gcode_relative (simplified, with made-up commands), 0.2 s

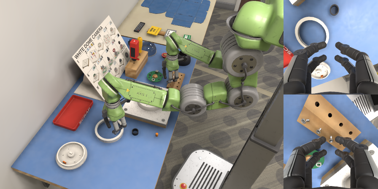R 448 -87 42, -1 0 -100, -82 58 1, 20, tips 18 -18 146, 18 18 146, -18 18 146, -18 -18 146. L 441 406 130, 0 0 -100, -96 28 0, 19, tips 18 18 146, 18 -18 146, -18 -18 146, -18 18 146. Base. Camera -27 900 1042, 38 -57 -72, -82 -57 2

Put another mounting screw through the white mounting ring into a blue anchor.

T1 G91 G1 X-0.7 Y0.5 Z-2.6 A0.0 B0.0 C0.0 S20.0
T2 G91 G1 X0.0 Y0.0 Z0.0 A0.0 B0.0 C0.0 S19.7
